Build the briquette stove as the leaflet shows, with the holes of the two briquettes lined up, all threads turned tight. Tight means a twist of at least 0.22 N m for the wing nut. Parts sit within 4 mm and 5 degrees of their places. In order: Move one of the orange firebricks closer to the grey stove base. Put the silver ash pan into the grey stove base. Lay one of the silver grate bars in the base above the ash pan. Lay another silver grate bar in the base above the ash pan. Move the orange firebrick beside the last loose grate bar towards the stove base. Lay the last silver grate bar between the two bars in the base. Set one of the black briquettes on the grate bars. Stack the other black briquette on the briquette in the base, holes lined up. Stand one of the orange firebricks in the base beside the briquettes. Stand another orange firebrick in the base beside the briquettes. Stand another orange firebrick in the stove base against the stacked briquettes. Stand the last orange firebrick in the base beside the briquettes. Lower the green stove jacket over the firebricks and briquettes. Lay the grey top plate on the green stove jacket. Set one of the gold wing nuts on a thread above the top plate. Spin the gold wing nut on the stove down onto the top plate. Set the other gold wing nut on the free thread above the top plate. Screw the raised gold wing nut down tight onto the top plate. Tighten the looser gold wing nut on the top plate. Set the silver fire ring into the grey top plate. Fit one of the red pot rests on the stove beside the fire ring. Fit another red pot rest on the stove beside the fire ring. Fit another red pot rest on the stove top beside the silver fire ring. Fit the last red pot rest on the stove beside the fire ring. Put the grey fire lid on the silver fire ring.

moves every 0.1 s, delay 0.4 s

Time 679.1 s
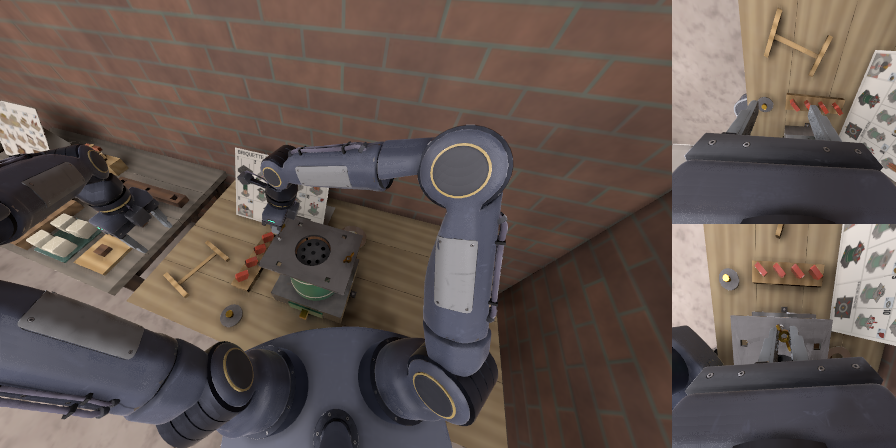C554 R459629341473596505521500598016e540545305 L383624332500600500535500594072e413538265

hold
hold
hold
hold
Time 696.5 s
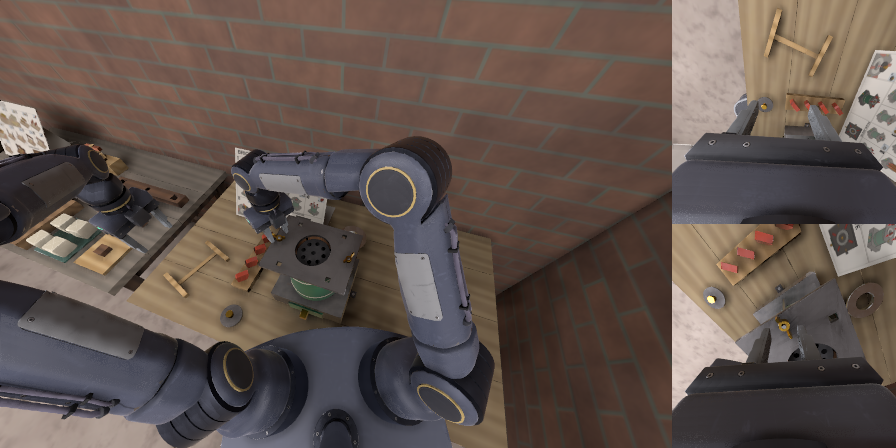C554 R463630339500600500568500573037e526545301 L383624332500600500535500594072e413538265

R559505480500475499500
R557506481500477500500
R554507482500478500500
R538512486499484499500
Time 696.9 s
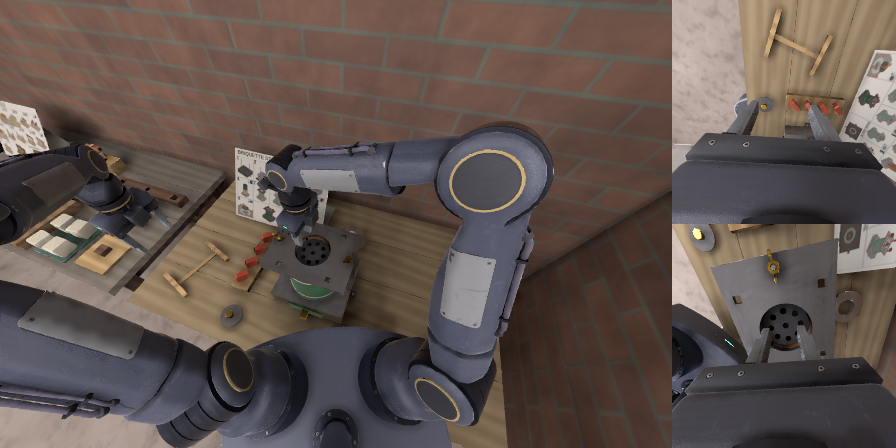C554 R486627331500600501533500594037e548537294 L383624332500600500535500594072e413538265

R522516492499490499500
R509512497
hold
hold
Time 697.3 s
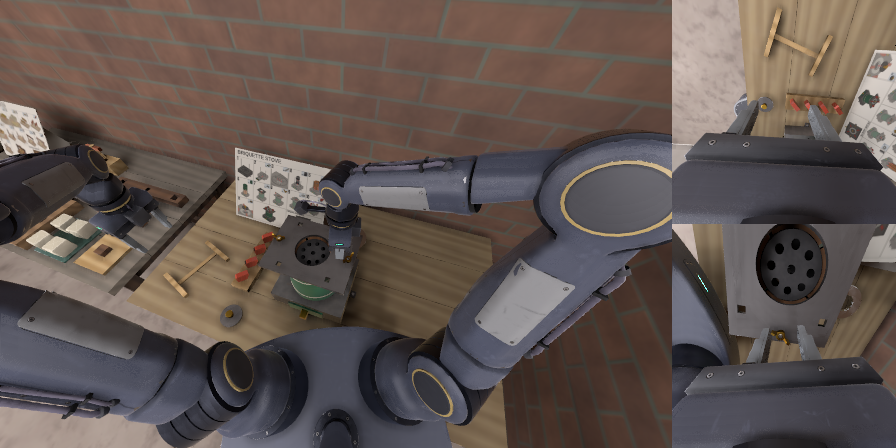C554 R507631324499600500503500600037e563535284 L383624332500600500535500594072e412538266

hold
hold
R500502499500492500500
R500504498500485500500
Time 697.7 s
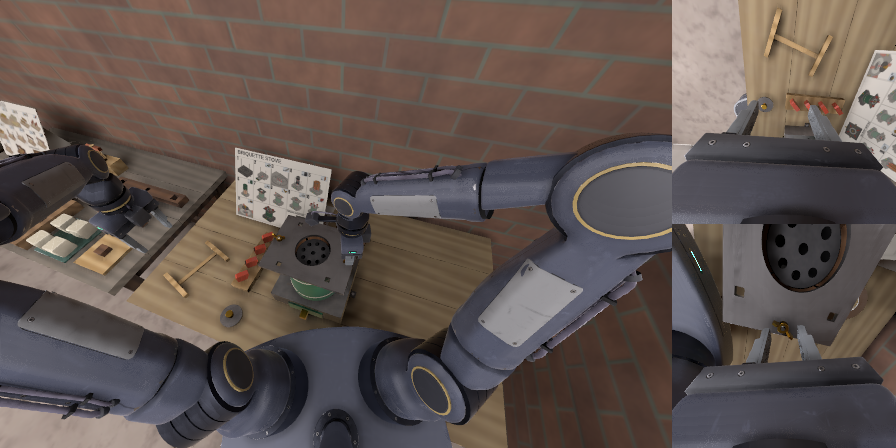C554 R510634323500600500499500600037e564535284 L383624332500600500535500594072e413538265

R500504498500482500500
R500505499500483500500
R500509499500486500500
R500512499501491500500
R500508499501495500500
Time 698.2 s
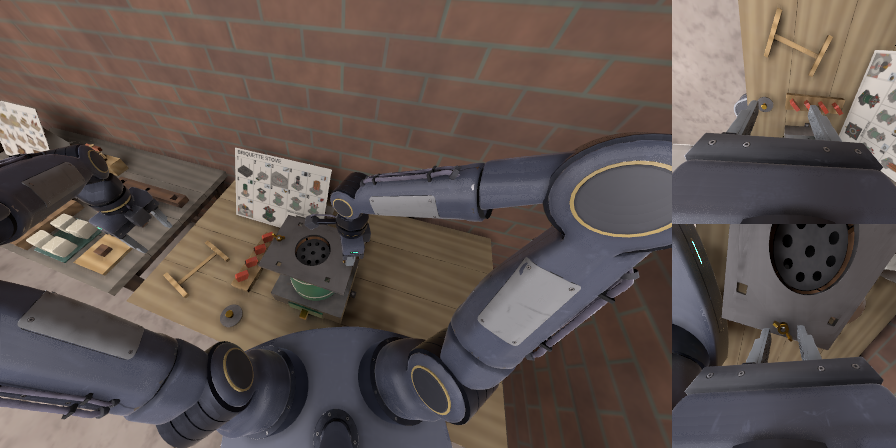C554 R509635323500600500485500599037e564535285 L383624332500600500535500594072e413538265

hold
R501500499500500500500
R501500500500500500463
hold
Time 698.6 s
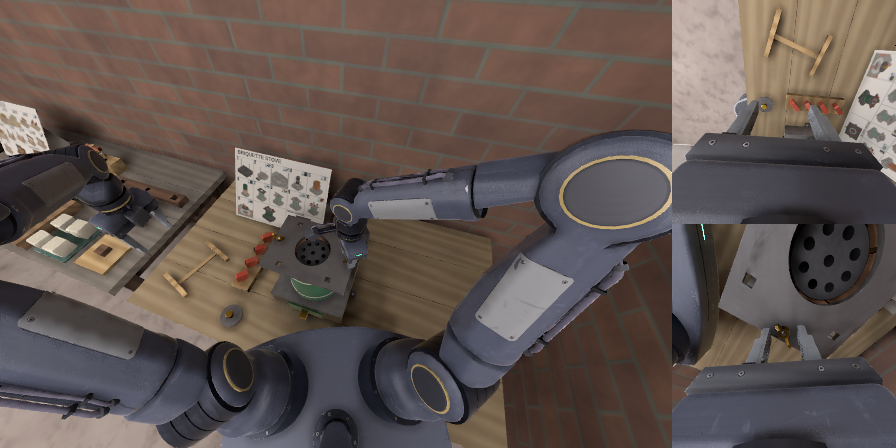C554 R509639323500600500467500595037e563536288 L383624332500600500535500594072e413538265

hold
R500499499
hold
hold
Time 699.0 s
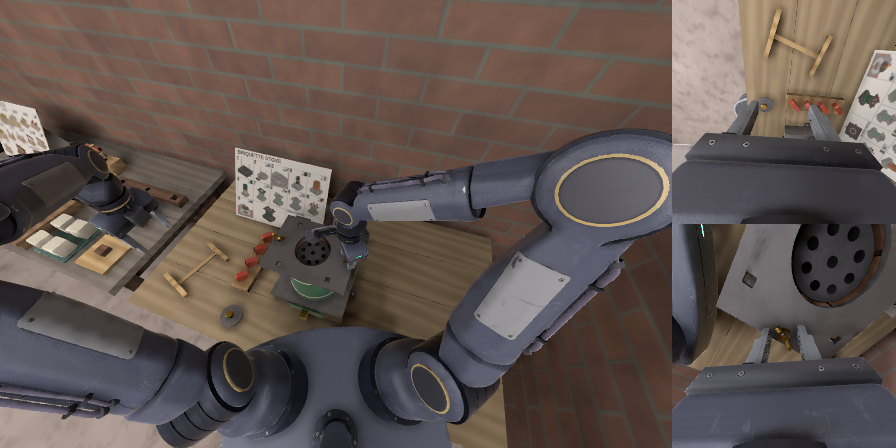C554 R509639323500600500466500594037e563536288 L383624332500600500535500594072e413538265

hold
hold
R500500500500521500500
R500500500500541500500
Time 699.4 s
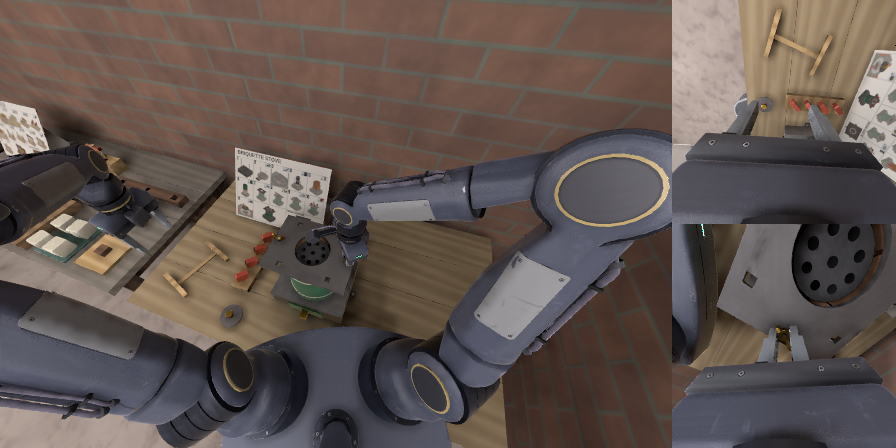C554 R509639323500600500466500594016e563536288 L383624332500600500535500594072e413538265

R500500500500548500500
R500500499500549500500
R500500499501549500500
R500500499501549500500
R500500499500549501500
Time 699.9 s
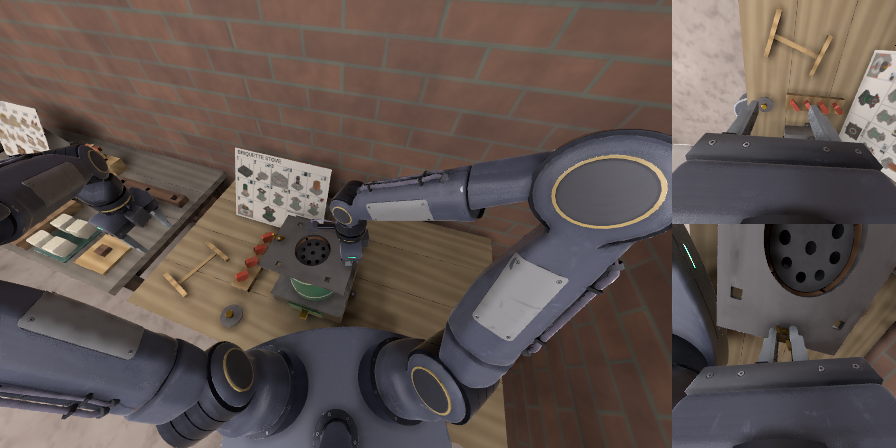C554 R509639323500600500504500600016e562536287 L383624332500600500535500594072e413538265

R500500498500549501500
R500500498500549500500
R499500498500549500500
R499500498500549500500
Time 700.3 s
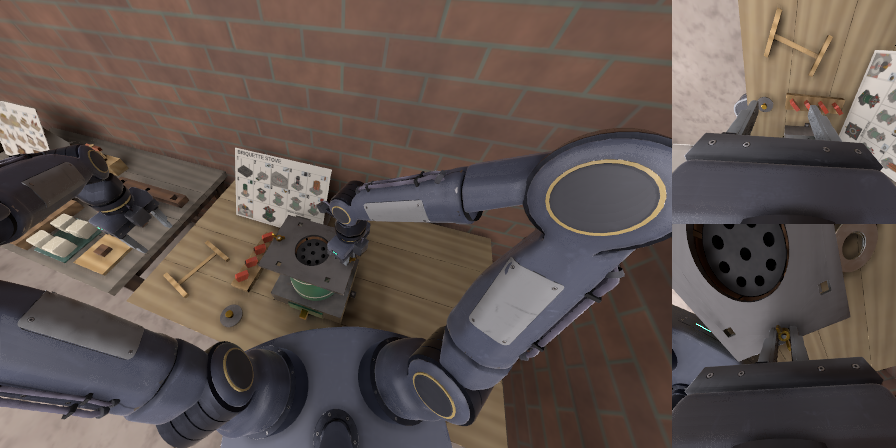C554 R509639323501600500570499571016e559534285 L383624332500600500535500594072e413538265

R499500498500549501500
R499500498500549501500
R499500498500546500500
R498500499500528500500
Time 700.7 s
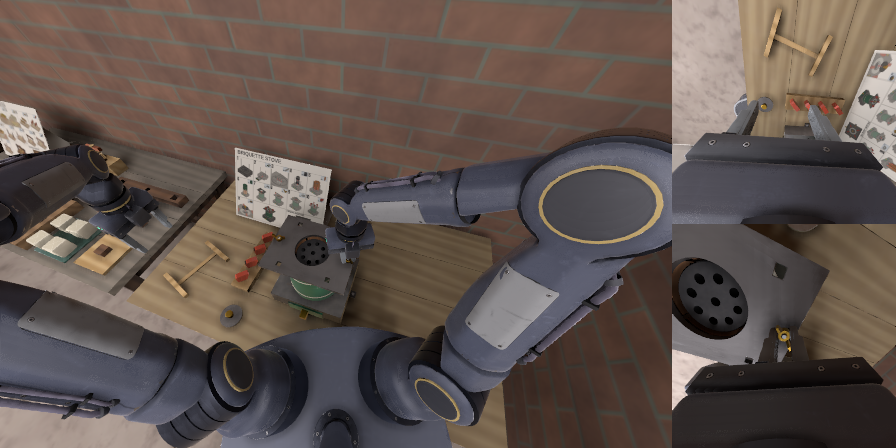C554 R509640323501600500600499496016e555533282 L383624332500600500535500594072e413538265

R499500499500511501500
hold
hold
R499500499500501500517
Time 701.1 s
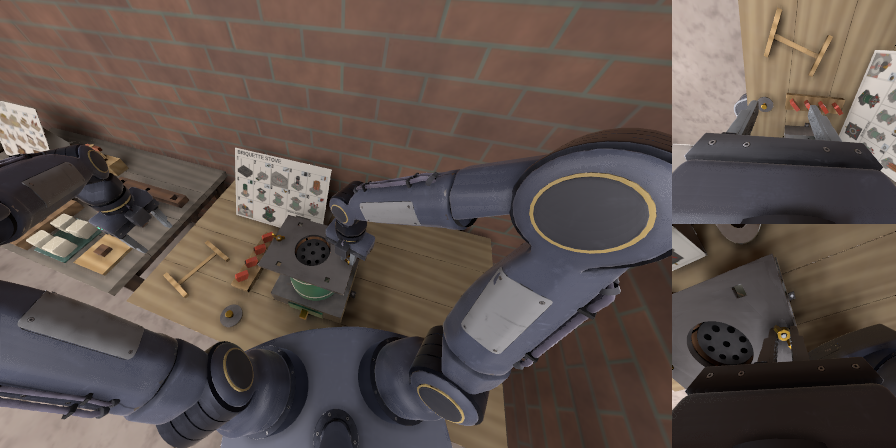C554 R510640323501600500581499441016e553532280 L383624332500600500535500594072e413538265

hold
hold
hold
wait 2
R500497499
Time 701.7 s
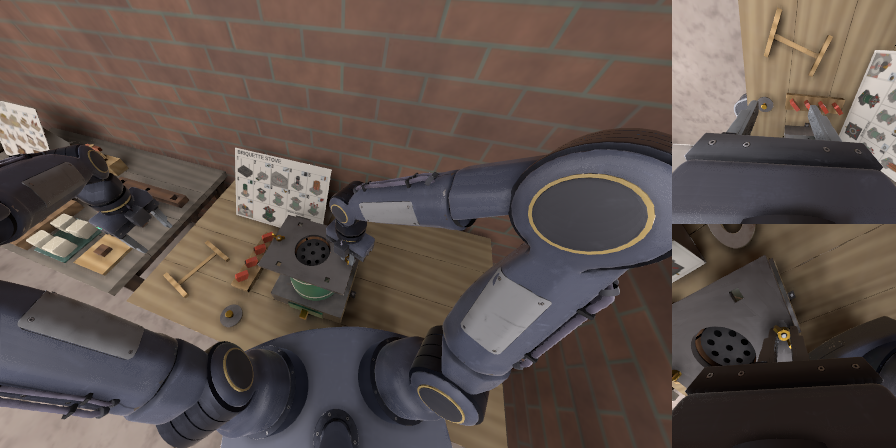C554 R510640323501600500579499439016e553532280 L383624332500600500535500594072e413538265

R500485499
R502473503500500500488
R509470519500497500500
R516475538500494500500
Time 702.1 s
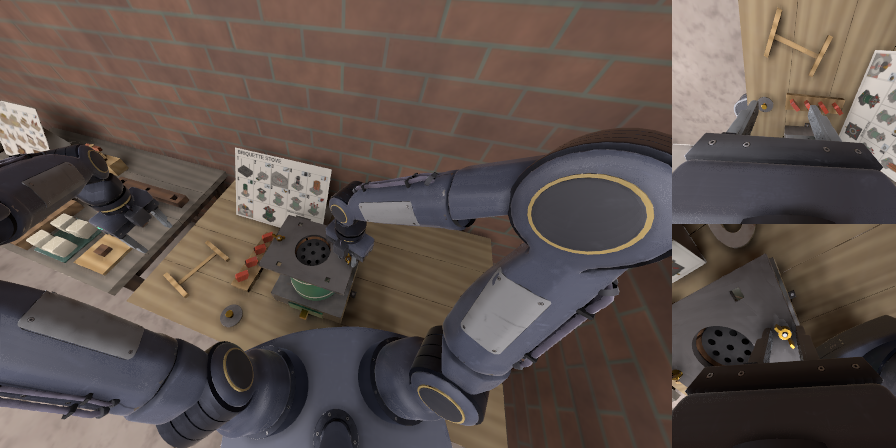C554 R509640323500600500579500439033e553532280 L383624332500600500535500594072e413538265

R520489551500494500500
R522504556500494500500
R520519556500494500500
R515530552501494500500
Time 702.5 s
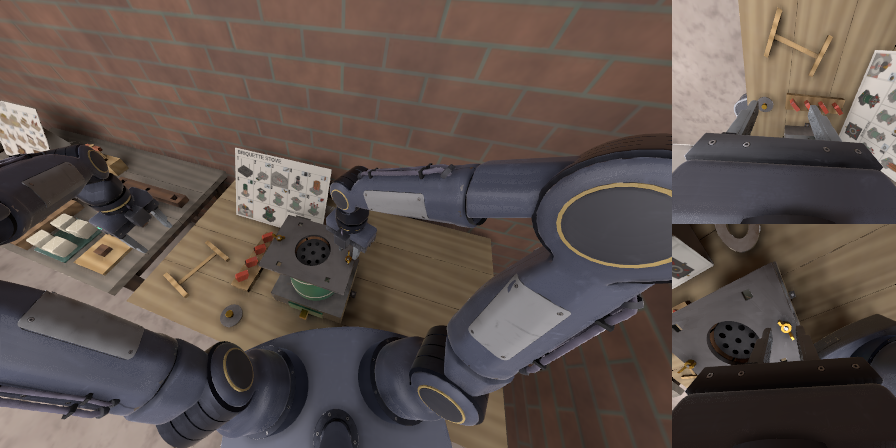C554 R511630327500600500580500440033e556532278 L383624332500600500535500594072e413538266

R510542546501493500500
R504549538501493500500
R500556532501494500500
R496559527501494500500
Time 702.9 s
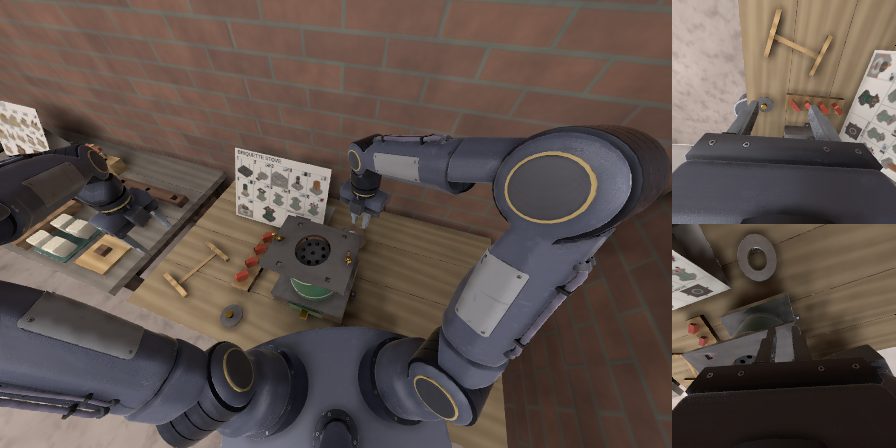C554 R519631350500600499585500448021e553536290 L383624332500600500535500594072e413538265

R494561523501494500500
R494560522501495500500
R494560521501495500500
R494558519501495501500
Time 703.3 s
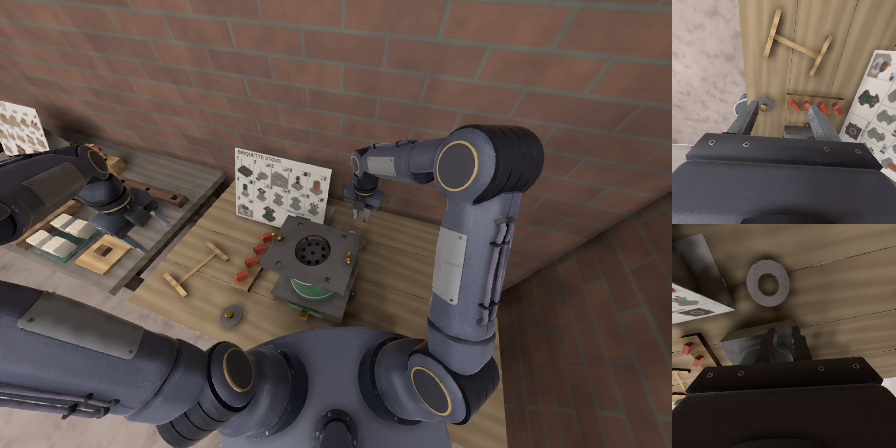C554 R522654369500600499590499457021e546551313 L383624332500600500535500594072e413538265

R495546512501497501500
R498535506501498500500
R499518502
R500505499
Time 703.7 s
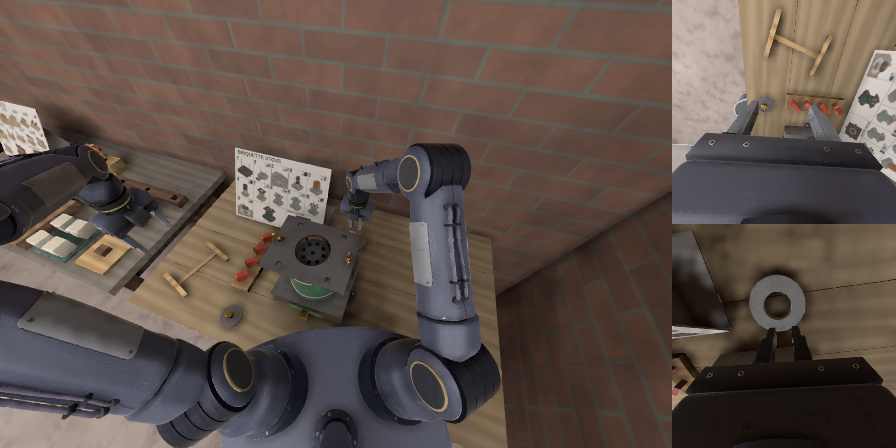C554 R520677378501600499593499464021e541565325 L383624332500600500535500594072e413538265

R500500499
hold
hold
hold
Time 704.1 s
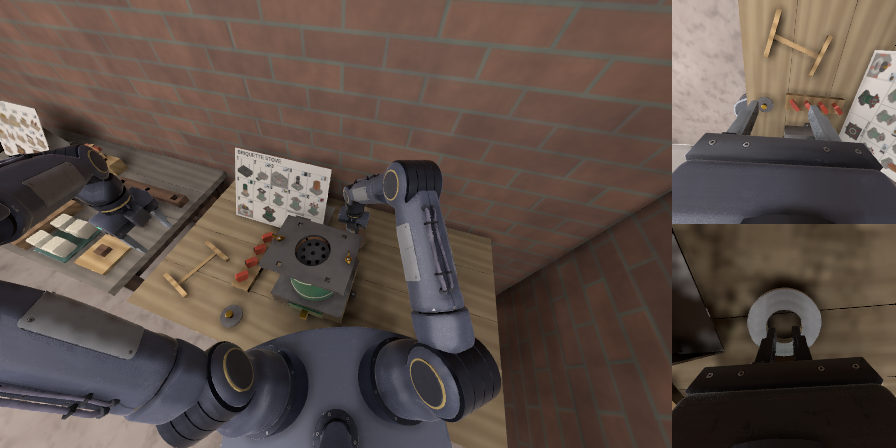C554 R519693382500600500594500467021e539577332 L383624332500600500535500594072e413538265

R500508498
R500517498
R501520498
R501518498500501501519
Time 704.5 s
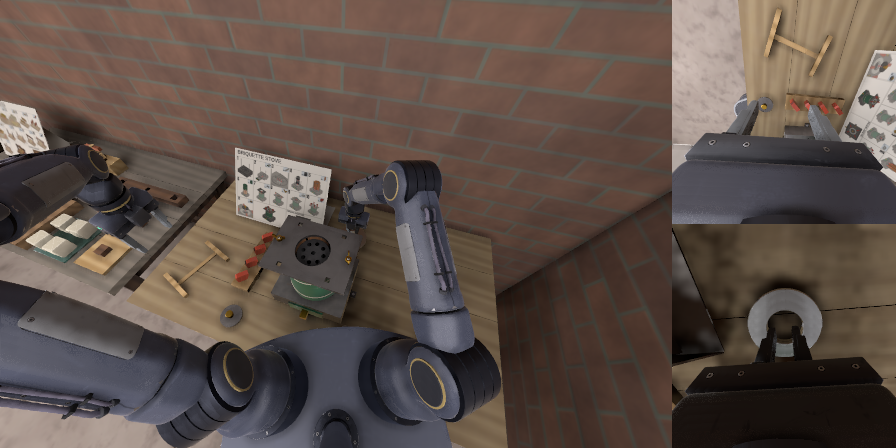C554 R519693382500600500594500467021e539577332 L383624332500600500535500594072e413538265

R500511498
R500503499
hold
hold
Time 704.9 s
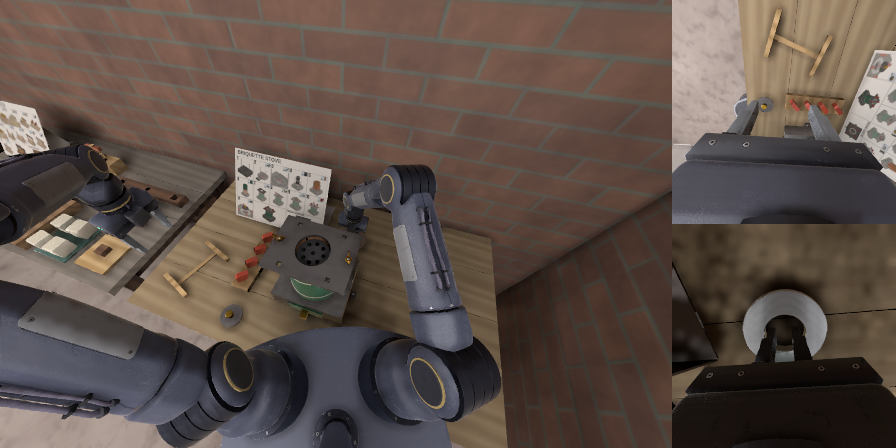C554 R519701381500600500594500466021e538583334 L383624332500600500535500594072e413538265

hold
R500487499
R500473499
R500457501
R500448499
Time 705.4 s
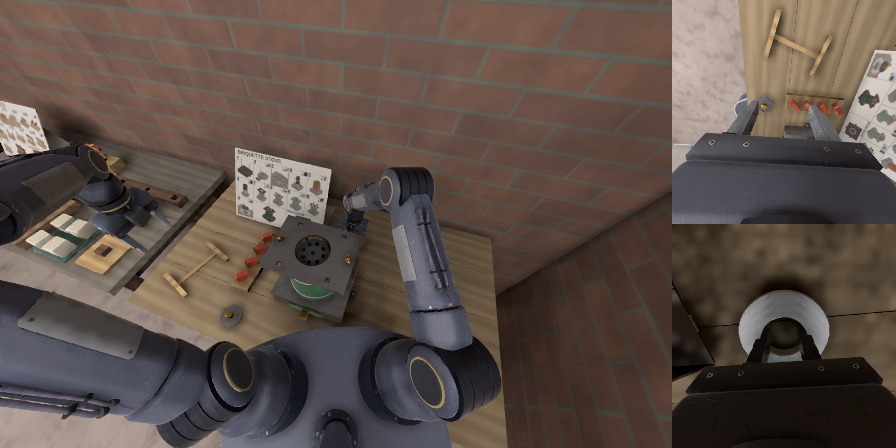C554 R519702381500600500594500466037e538584334 L383624332500600500535500594072e413538265

R500440500
R500439500e511467480
R501438500e512469480
R501437499
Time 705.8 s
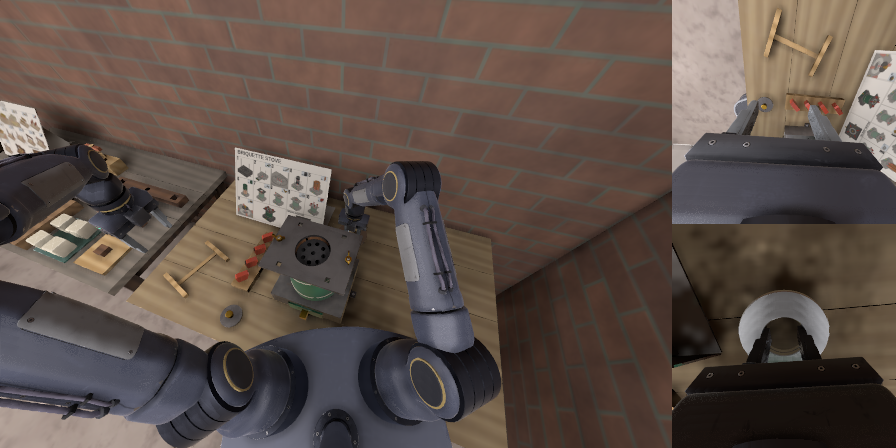C554 R519690381500600500594500466037e540572329 L383624332500600500535500594072e413538265

R499438498
R497441495
R488449483
R479460469
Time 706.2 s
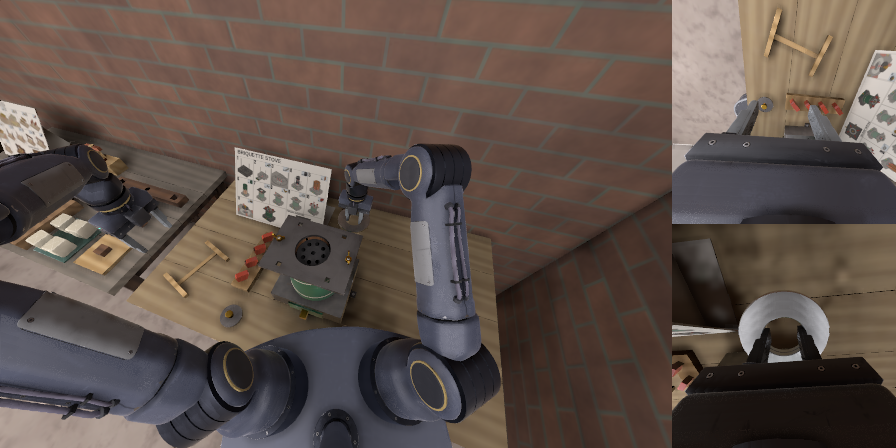C554 R519667381500600500594500466037e543562323 L383624332500600500535500594072e413538265

R471473457
R469484453
R467488451
R467488451
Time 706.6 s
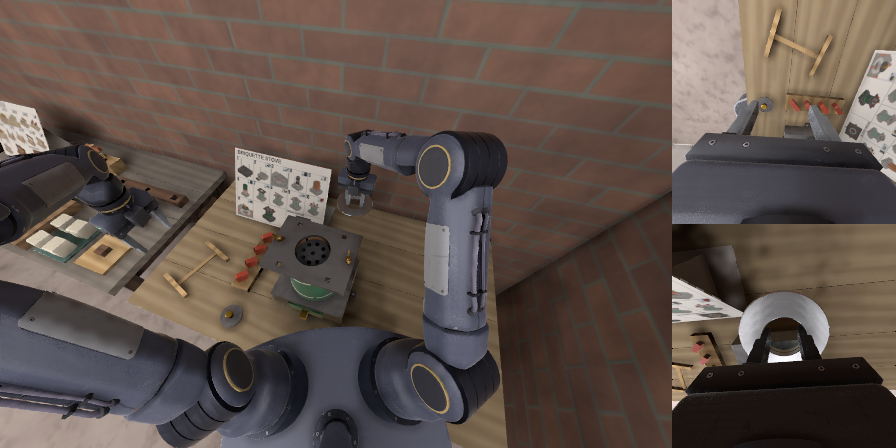C554 R516643378500600500594500466037e545551313 L383624332500600500535500594072e413538265

R467488451
R468489452
R470491454
R474496461
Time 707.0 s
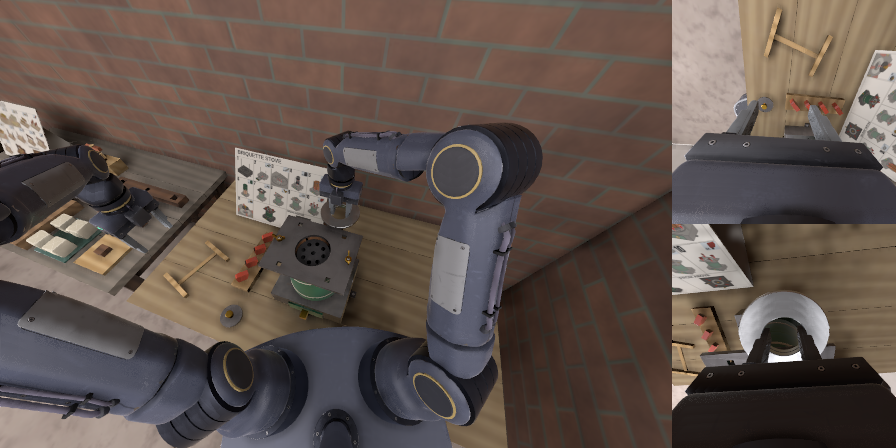C554 R503635358500600500594500466037e543542300 L383624332500600500535500594072e413538265

R485506477
R495514492
R500511498
R501504500
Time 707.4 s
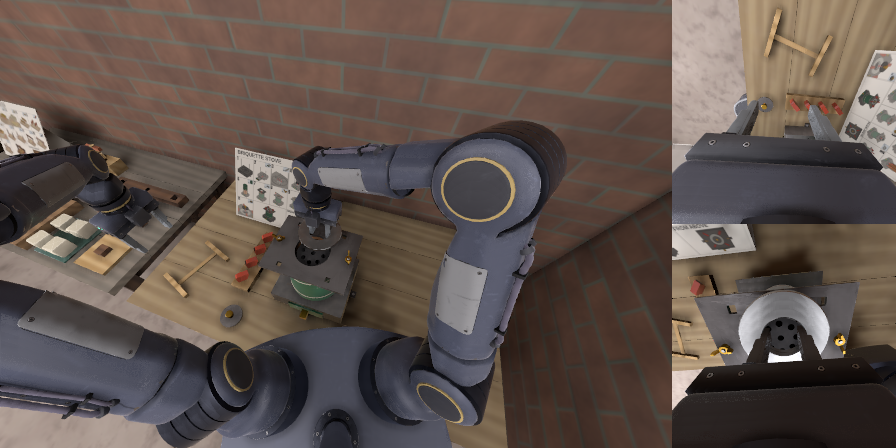C554 R487631336500600500594500466037e539536289 L383624332500600500535500594072e413538265

R500500499
hold
R501498499
hold
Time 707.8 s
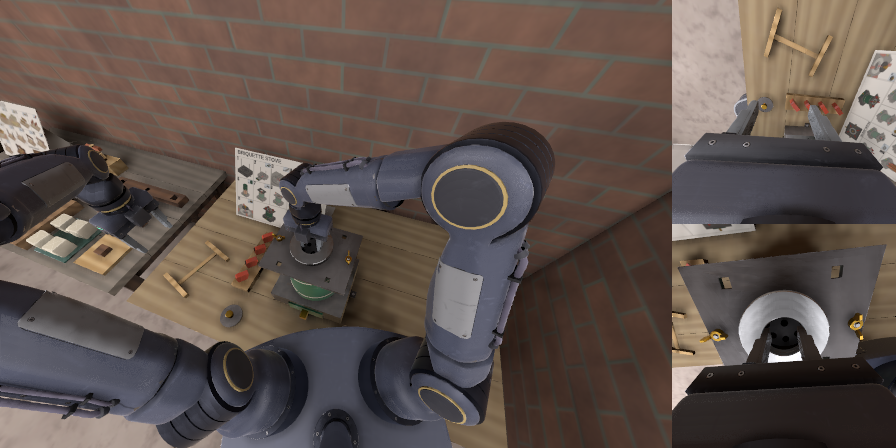C554 R484636332500600500594500466037e537537290 L383624332500600500535500594072e413538265

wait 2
R501500499
R501503499
R502505499
R502505499
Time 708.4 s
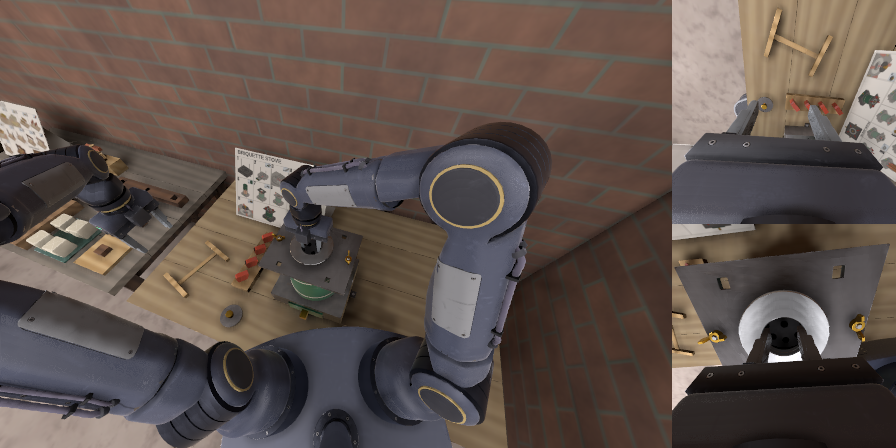C554 R484637332500600500594500466037e536537290 L383624332500600500535500594072e413538265

R501504500
R501504500
R501502499
hold
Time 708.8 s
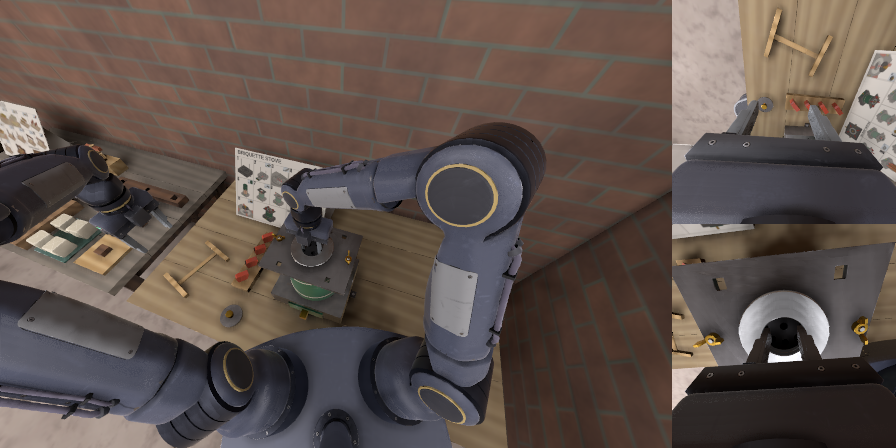C554 R485640332500600500594500466037e536538291 L383624332500600500535500594072e413538265

hold
hold
hold
R500499499500500500490
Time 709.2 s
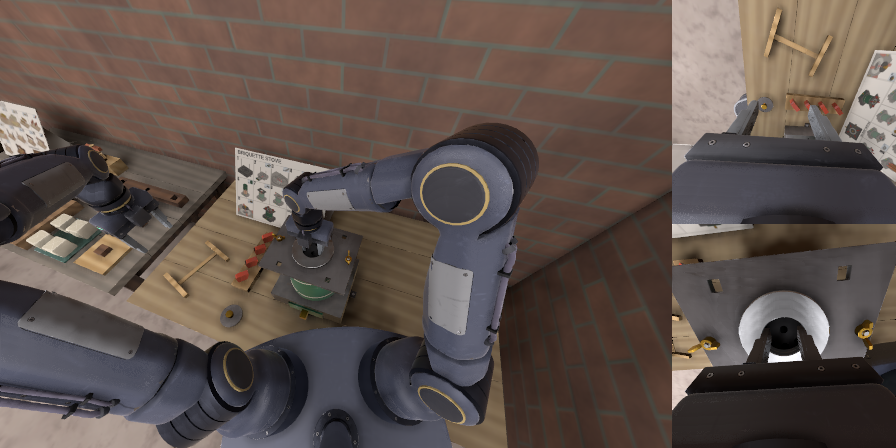C554 R485642332500600500594500466037e535538292 L383624332500600500535500594072e413538265

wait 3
R501499499500500500497
hold
R501492499 L503504499500505500466
R501480499 L508511500500516500500
R511470501500502500500 L514520500500527500500
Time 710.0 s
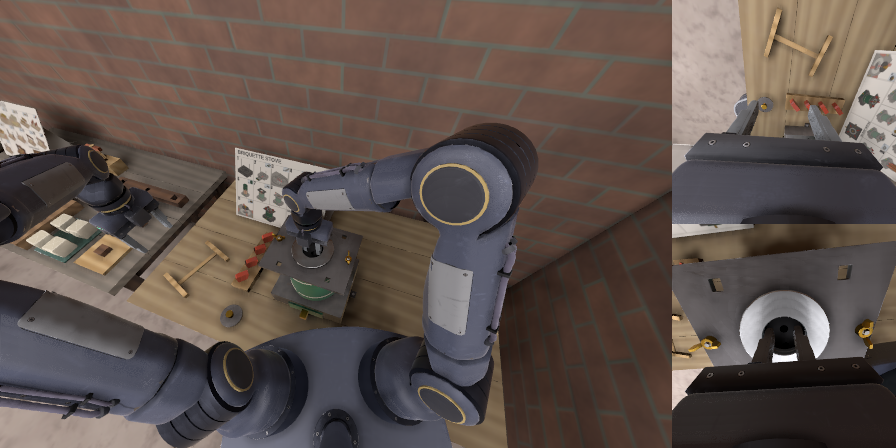C554 R484641332500600500594500466026e535538292 L383624332500600500535500594072e413538265

R528467505500507500500 L520528501500537500500
R544474508500510500500 L523532501500542500500
R554484509500510500500 L523534501500545500500
R560492510500509500500 L524534501501547500500
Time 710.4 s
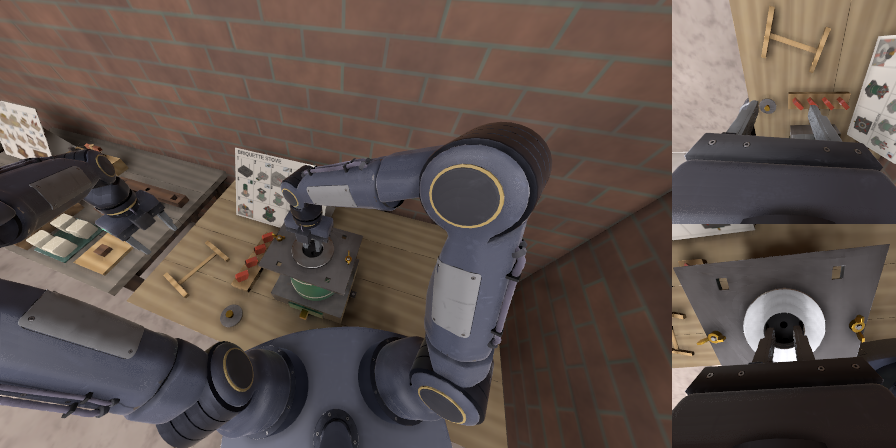C554 R486634332500600500594500465026e539536289 L386629333500600500555500583072e412539266

R561497511500509499500 L523534501501546500500
R560498511500509499500 L522534501500545500500
R561498511500509500500 L523535501500546500500
R561498511500508500500 L524534501500546500500e487515518
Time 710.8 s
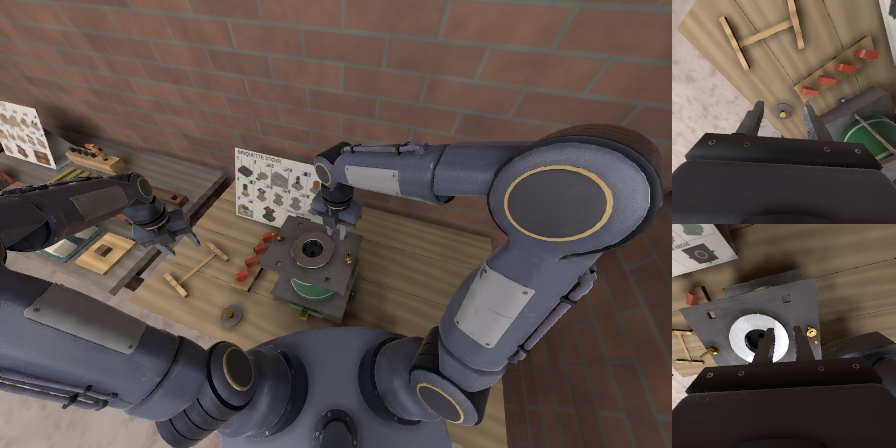C554 R509626336499600500588501452026e554533282 L396645333500600500595500530042e410541271

R559498510500508499500 L523533501500546500500
R560499511500509499500 L522535501500546500500
R560499511500509499500 L522535502501545500500
R561498511500509500500 L519535501501537500500
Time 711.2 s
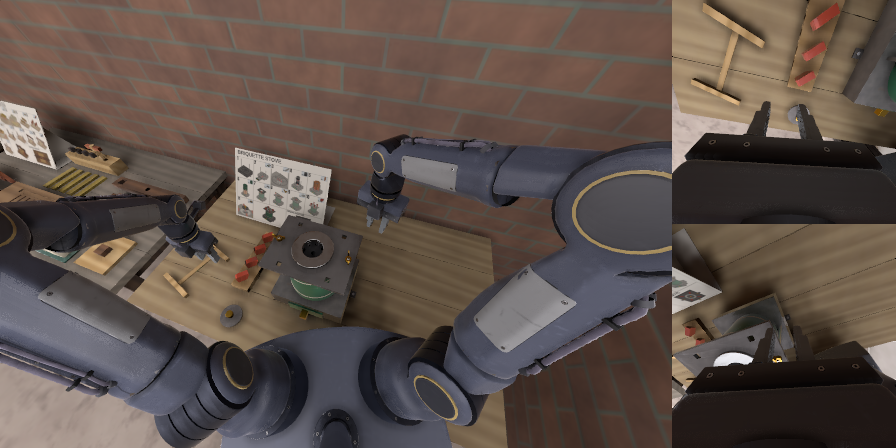C554 R535625341499600500581501441026e565533277 L405660334500600500593500462038e405546278

R559498511500508500500 L513532500500524500500
R552499509500507499500 L506523500500512500500
R542499507500506499500 L501511500
R527499504500504499500 L500502499
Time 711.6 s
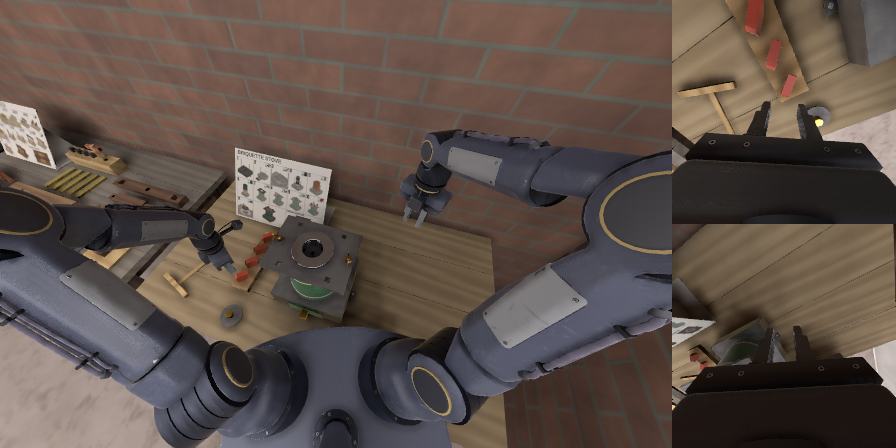C554 R561624346499600500572500430026e570533275 L415676335500600500551500414038e401555289

R512499501
hold
hold
L500500499
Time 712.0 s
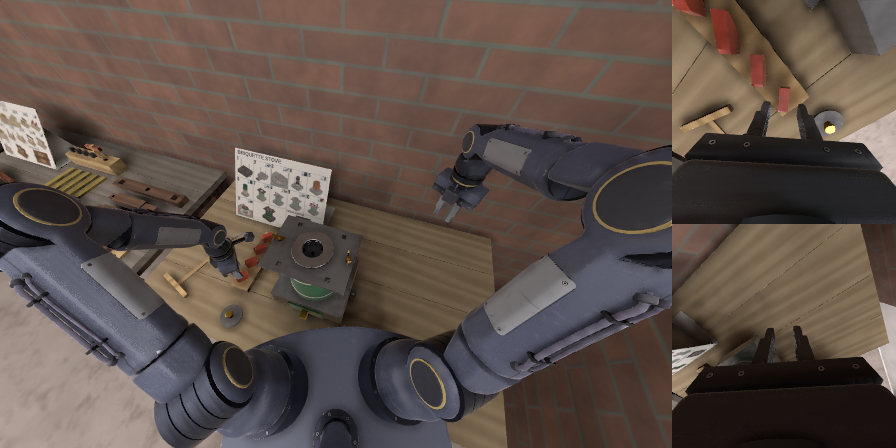C554 R580624349500600500565500424026e572535278 L416682335500600500541500409038e400559293

hold
hold
hold
hold
hold
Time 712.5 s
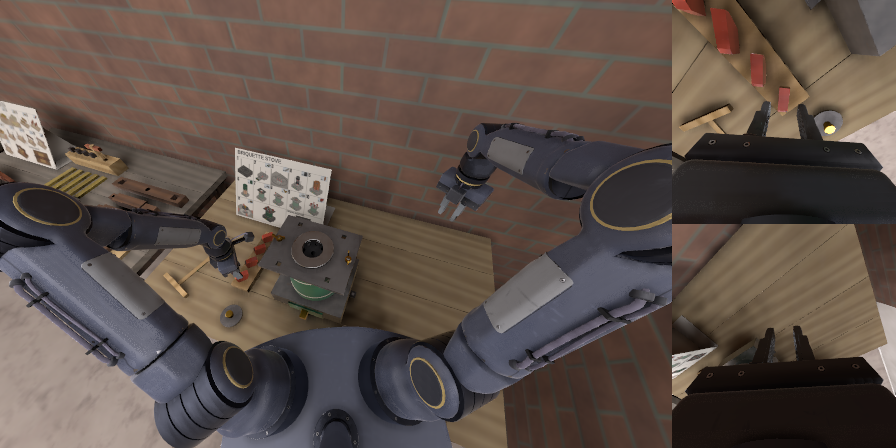C554 R580624350500600500565500424026e572535278 L416682335500600500542500409038e400559293

R499500500
hold
R500500499
hold
L500501499
L500510500
L500520500500501500500
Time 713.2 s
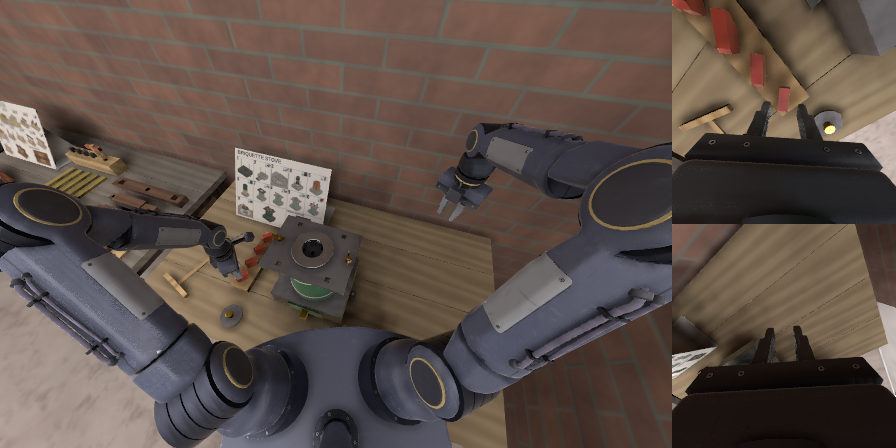C554 R580624350500600500565500424026e572535278 L416682335500600500542500409038e400559293

L500524500
L500523499
L500514500
hold
hold
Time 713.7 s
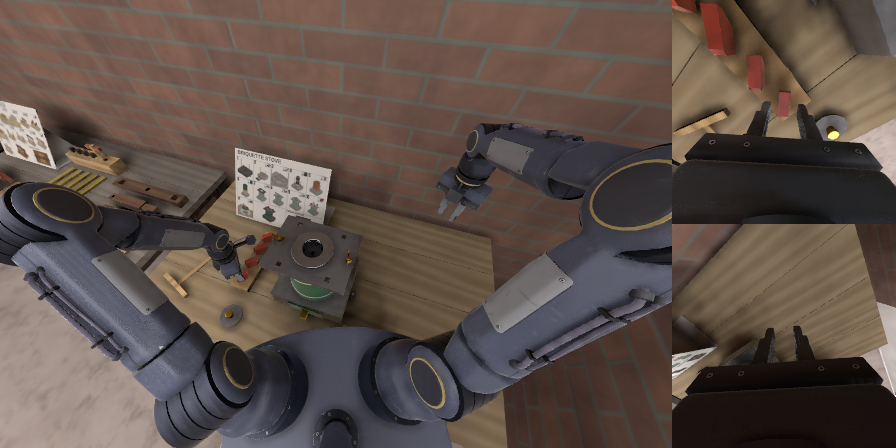C554 R580624350500600500565500424026e572535278 L416689335500600500541500409038e400563298

L500499498500500500462
hold
hold
hold
hold
